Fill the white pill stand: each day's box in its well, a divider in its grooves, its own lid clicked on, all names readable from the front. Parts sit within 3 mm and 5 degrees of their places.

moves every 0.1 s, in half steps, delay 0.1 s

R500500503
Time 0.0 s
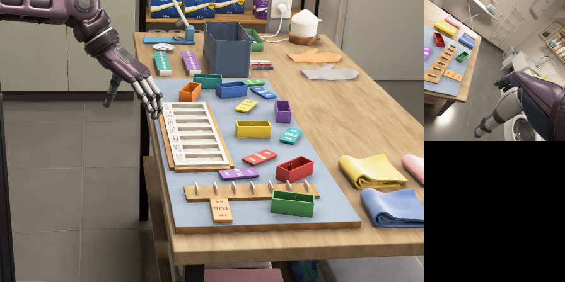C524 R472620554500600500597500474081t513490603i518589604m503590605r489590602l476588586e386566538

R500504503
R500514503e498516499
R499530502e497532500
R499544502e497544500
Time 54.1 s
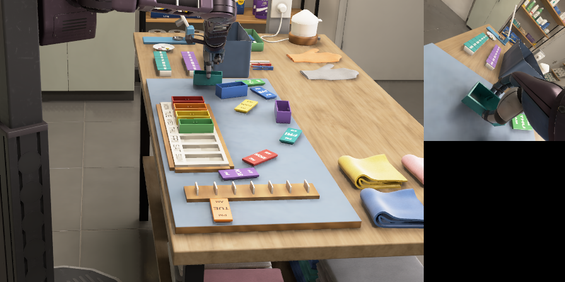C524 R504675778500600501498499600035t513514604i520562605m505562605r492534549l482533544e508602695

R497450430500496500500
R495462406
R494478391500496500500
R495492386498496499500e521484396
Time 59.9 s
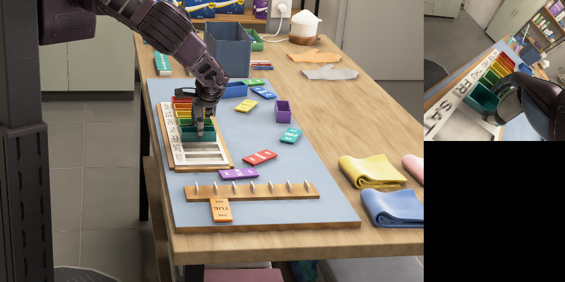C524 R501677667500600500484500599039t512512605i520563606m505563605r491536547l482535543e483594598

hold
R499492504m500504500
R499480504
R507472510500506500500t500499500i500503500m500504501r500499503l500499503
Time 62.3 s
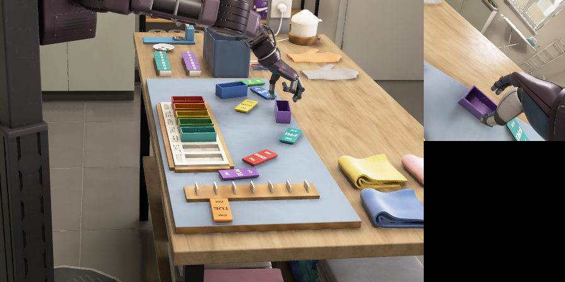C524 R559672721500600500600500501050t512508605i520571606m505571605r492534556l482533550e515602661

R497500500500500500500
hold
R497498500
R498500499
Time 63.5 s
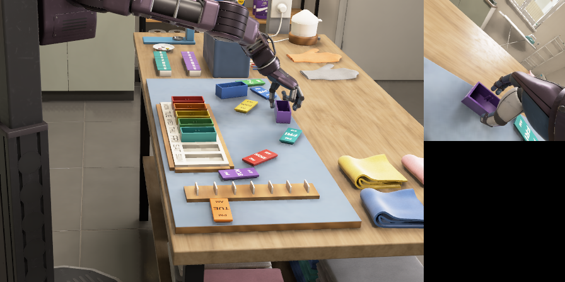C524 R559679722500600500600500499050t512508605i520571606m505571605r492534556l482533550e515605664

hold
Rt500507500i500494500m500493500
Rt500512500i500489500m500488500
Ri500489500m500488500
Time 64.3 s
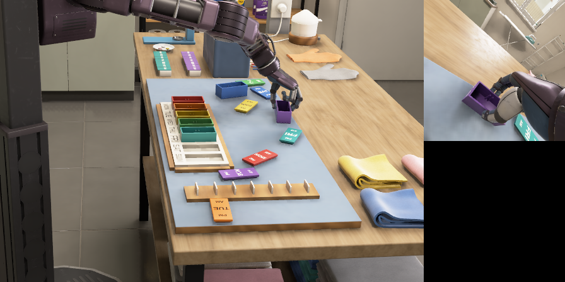C524 R559679722500600500600500499037t513514605i520564606m505564605r492534555l482533550e515606664

Ri499493499m500493498l501500498
Rt501515497i499490498m500491498r500500498l501500498
Rr500500498
Rm500491498r500500498l500500498
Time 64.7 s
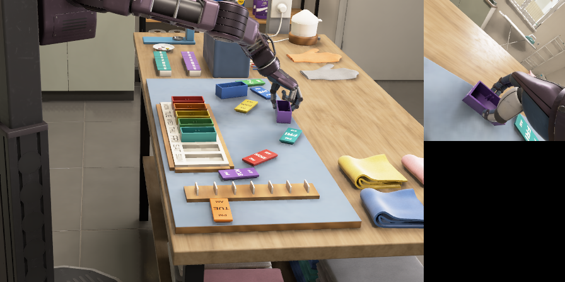C524 R559679722500600500600500499035t513515605i520563605m505563605r492534551l483533546e515606664

Rt501516497r500500498l500500498
hold
Ri500492499r500500498l500500498
R497496498
hold
Rr500501499l500501499
hold
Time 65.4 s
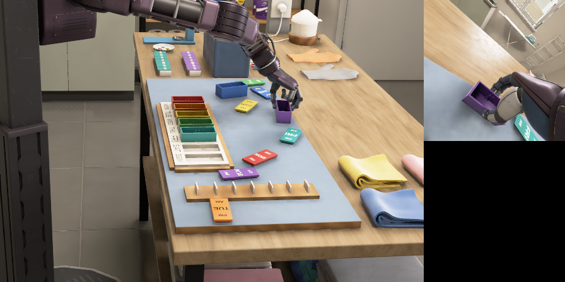C524 R559679721500600500600500499035t513515605i520563605m505563605r492534549l482533544e515605663

hold
R487486488500492500500
R476470469501480498500r500501499l500501500
R460454440501466498500
R450446420500454500500
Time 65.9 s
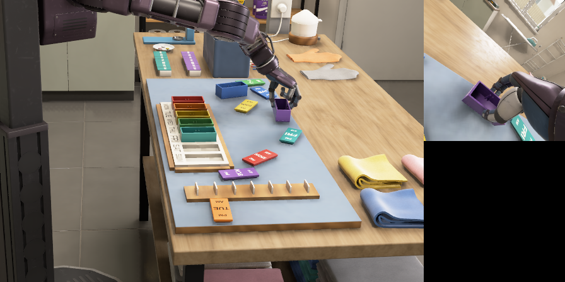C524 R557676719500600500600500506035t513515605i520563605m505563605r492535548l482534543e515603658

R440450410499446502500e471460361
R437460408500442500500e457464363
R437476408500442500500e446472372
R438490409499442502500
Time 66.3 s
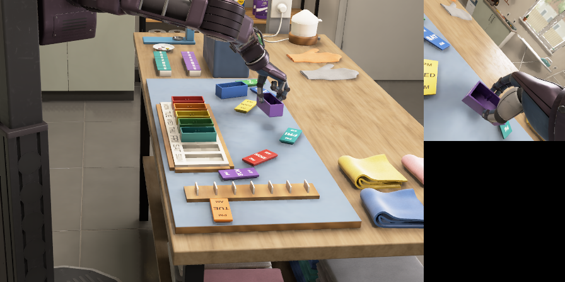C524 R546667701501600500592499540035t513515605i520563605m505563605r492536547l482535543e510596631

R437498408499442502500
R437502408499442502500
R436502405499442502500
R439500407500444503500
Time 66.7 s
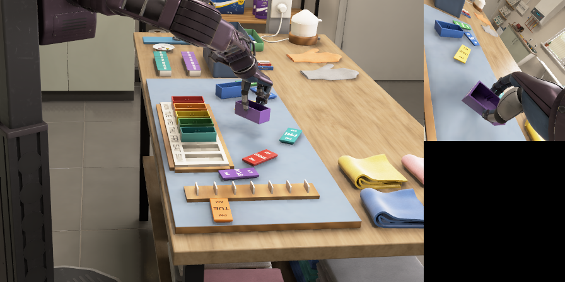C524 R534666683501600500568500573035t513515605i520563605m505563605r492536547l482535543e495593609

R441500411500444500500
R443500412500444500500e422494447
R443500412500444500500
R441502411502444501500
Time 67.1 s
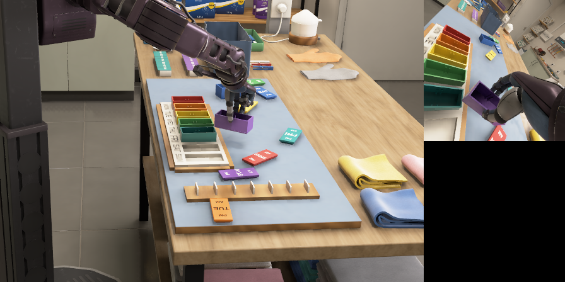C524 R522666664501600499535500594035t513515605i520563605m505563605r492536547l482535543e479592596

R440516410502444501500
R443530415502446501500
R454532431499454502500
R469526454499468502500e484516495
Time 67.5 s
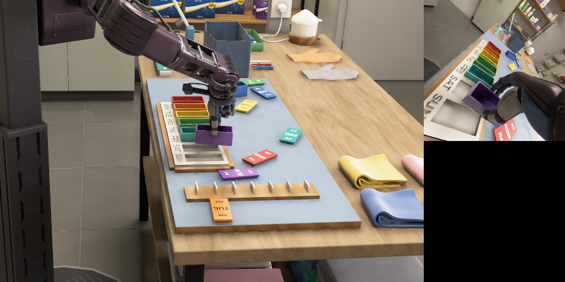C524 R508670644501600501493499600035t513515605i520563605m505563605r492536547l482535543e464594589

R484516475499484502500
hold
hold
R500500503
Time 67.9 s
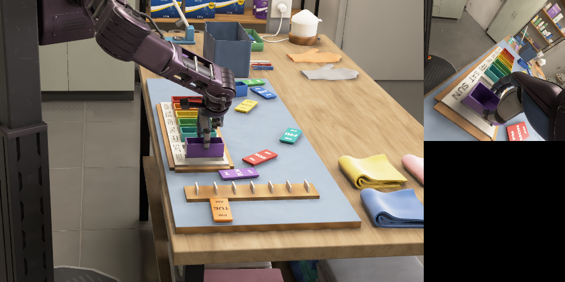C524 R505673639500600501483499599035t513515605i520563605m505563605r492536547l482535543e463595588

hold
R500502503
R501506506
R502510507
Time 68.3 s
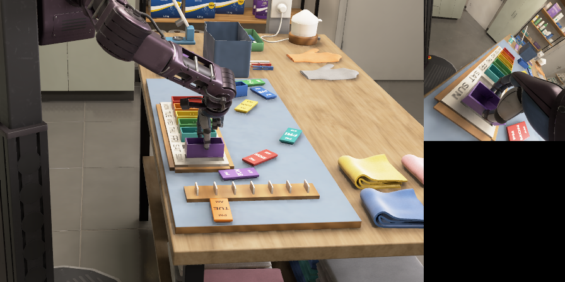C524 R505673639500600500483500599035t513515605i520563605m505563605r492536547l482535543e463595589

R501510506
R500510503
R499514502
R499516502
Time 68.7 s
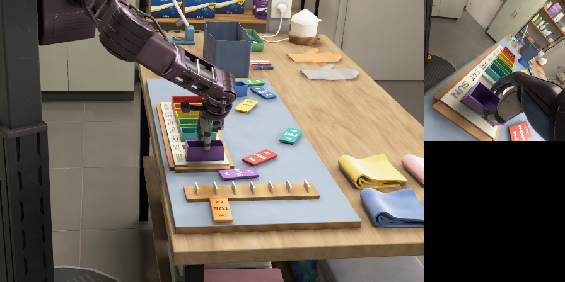C524 R506675640500600500483500599035t513515605i520563605m505563605r492536547l482535543e465596589

R500514503
R500508503
hold
hold
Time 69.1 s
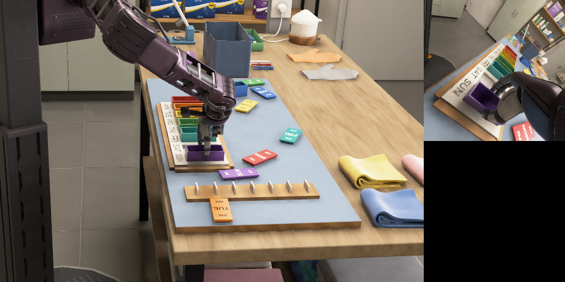C524 R506678640500600500483500599035t513515605i520563605m505563605r492536547l482535543e466596590

R499502502t500509499i499495500m500495499
Rt500501500i500499500m500499500
Rt500498500i500502500m500502500
Rt500497500i500504500m500504500
hold
Rt500498500
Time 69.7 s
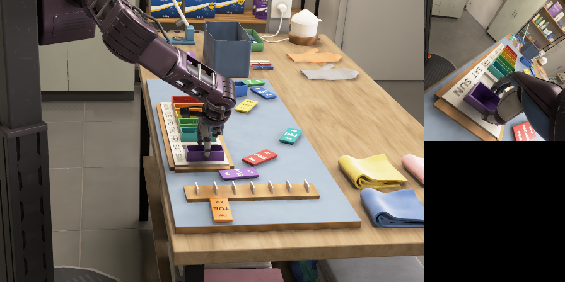C524 R506678640500600500483500599041t513512605i520566606m505566605r492536547l482535543e466596590

R499492504t500499500r500500501l500500501
R499480504r500499505l500499504
R499470504r500500504
R500464507500498500500t500501500r500499502l500499502
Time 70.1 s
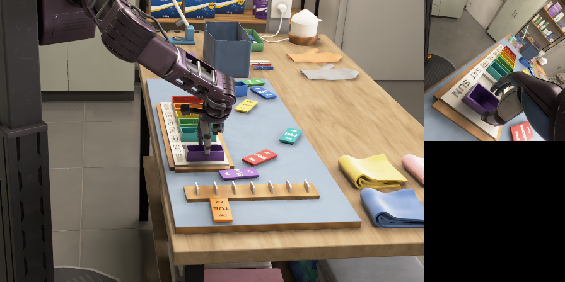C524 R506675640500600500483500599043t512511605i520567606m506567605r492535551l482534546e465595589

R502468524t500497500i500503500m500503500r500498503l500500501
R506482555500496500500l500500501
R511494586500494500500m500503500r500500503l501499503
R514498608500492500500
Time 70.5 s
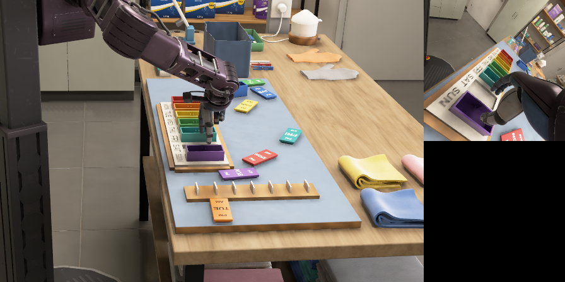C524 R507671647500600500481500598048t512509605i520569606m506570605r492533554l482533547e466594590

R515500616500492500500
R515500621500492500500
R514500618500492500500
R513498620500492500500
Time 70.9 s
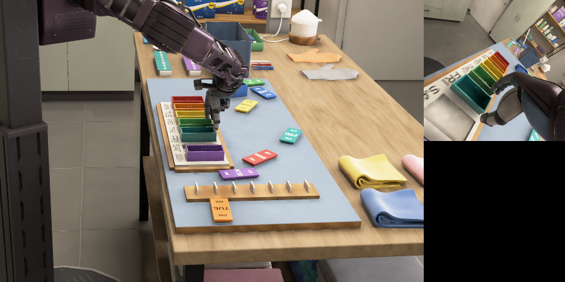C524 R510671670500600500475500597049t512508605i520570606m506571605r492534555l482532550e484594599

R514498618501492498500
R514498618501492498500
R514498618501492498500e569496599
R513498617500492500500e559498604
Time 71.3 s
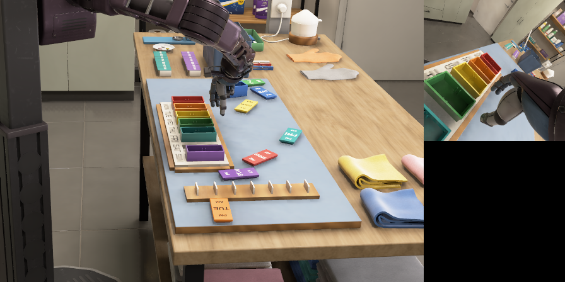C524 R514671697500600500469500595049t512508605i520570606m506571605r492534555l482532550e505594622

R514498618500492500500e551498608
R514500615501492498500e540504607
R514498615501492498500e529508604
R511498616501492498500e521514606
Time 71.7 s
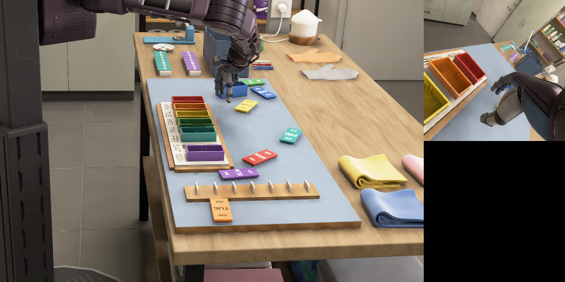C524 R517671721500600500463500593049t512508605i520570606m506571605r492534555l482532550e514594644

R513498617501492498500e513516607
R512500614501492498500e504520605
R514500615500492500500e495522611
R513502612500492500500e485528611
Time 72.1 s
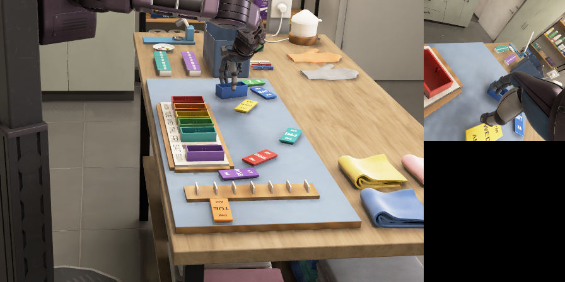C524 R520671741500600500459500591049t512508605i520570606m506571605r492534555l482532550e516597662

R512502601501492498500e480530607
R508506576501494498500
R505508544
R501504516
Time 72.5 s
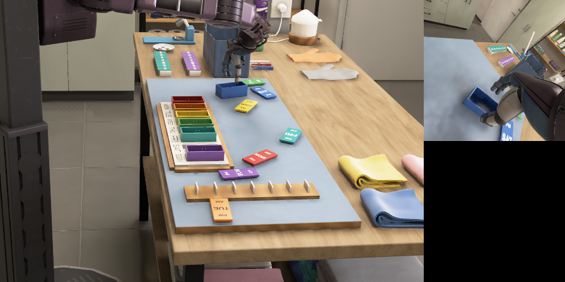C524 R523672760499600500454500589049t512508605i520570606m506571605r492534555l482532550e512603683

R498500503501500498500
hold
hold
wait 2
R498500499
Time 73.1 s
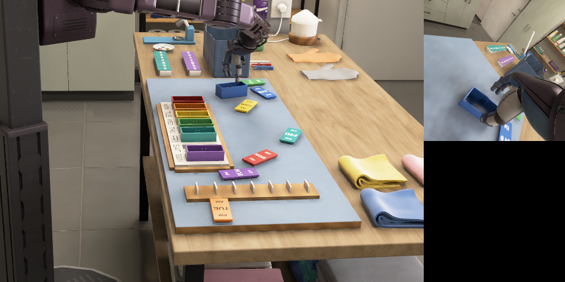C524 R523672761500600500454500589049t512508605i520570606m506571605r492534555l482532550e511604685

R500500500
hold
hold
hold
R496512502500498500500
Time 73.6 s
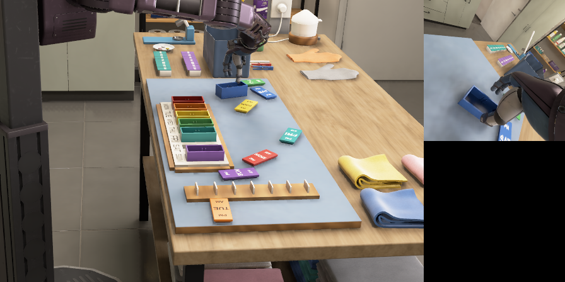C524 R523673761500600500454500589049t512508605i520570606m506571605r492534555l482532550e511604686

R496524502
R496530502
R496524502
R497514500
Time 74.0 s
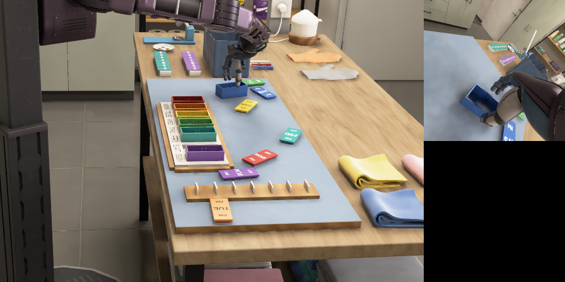C524 R523677761500600500453500588049t512508605i520570606m506571605r492534555l482532550e510608687

R496508499
hold
R497500500
hold
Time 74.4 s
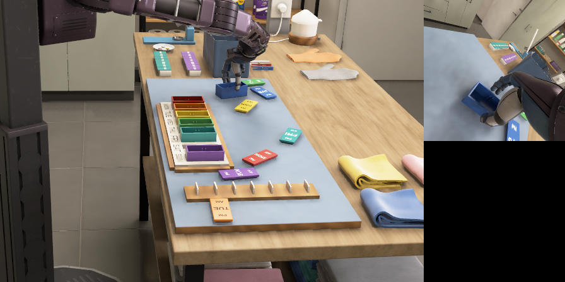C524 R523679761500600500453500588049t512508605i520570606m506571605r492534555l482532550e509609688

Rt500511500i500489500m500488500
hold
Rt500512500i500488500m500488500
Rt500503499i499496499m500499499
Rt501510498i499495498m499498498r500500499l500501499
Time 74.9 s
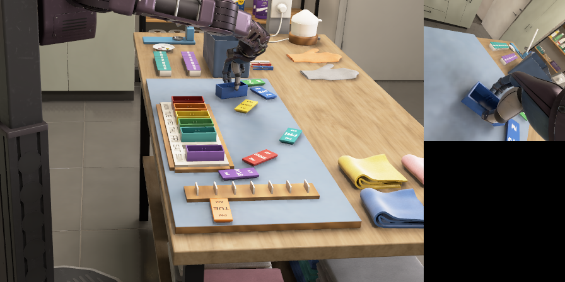C524 R523679761500600500453500588037t512513605i521562606m506562606r492534555l482532550e509609688

Rt502516497i499493498m499495498r500500497l500500498
Rt502518496i499492498m500494498
Ri499490498m500492498l501500498
Rr499500498l501501498
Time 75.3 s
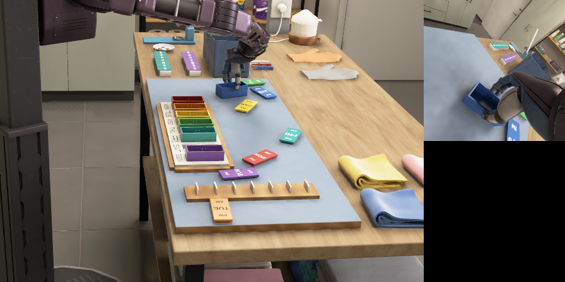C524 R523679761500600500453500588035t512515605i520562606m505563605r492534552l482533548e509609688

Rt501516497r499500498
hold
R497494500r500500498l500500498
R497472500
R497448500
